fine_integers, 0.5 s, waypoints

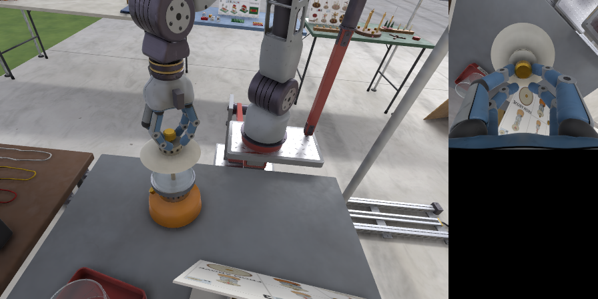R 627 -259 276, 0 0 -100, -60 80 0, 24, tips 19 -19 147, 18 20 147, -18 16 146, -18 -16 146. Base. Camera 1047 -144 623, -75 0 -66, -6 99 8
62670,-25853,27628,9967,-29750,-39,2372,1867,-1933,14705,1842,2039,14711,-1842,1647,14608,-1842,-1606,14583,0,0,0

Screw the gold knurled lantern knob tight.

62932,-26538,27657,3504,-31188,-55,652,1869,43,13963,1842,-584,13568,-1842,-550,13654,-1842,528,13633,3,13,0
